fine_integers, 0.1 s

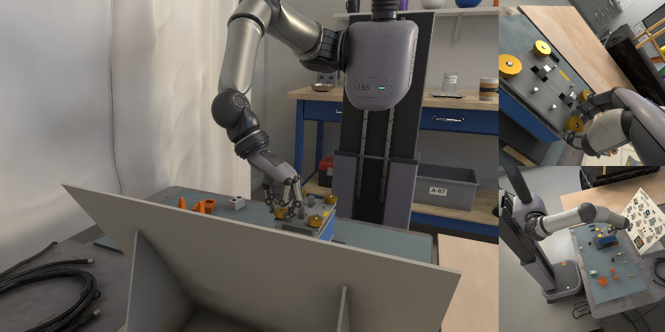R 542 -78 871, 0 0 -100, 7 100 0, 18, tips 13 25 104, 21 55 105, 5 55 105, -8 34 52. Base. Camera 1098 141 1146, -85 -43 -31, -45 89 0
54233,-7829,87093,1072,31394,-22,1764,1261,2507,10384,2050,5520,10504,452,5543,10492,-794,3425,5211,0,0,0

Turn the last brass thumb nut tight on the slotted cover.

54264,-7798,87206,5334,30977,-2,264,1395,4031,9850,1902,4695,10260,448,4738,10168,-794,3428,5045,5,-9,-2
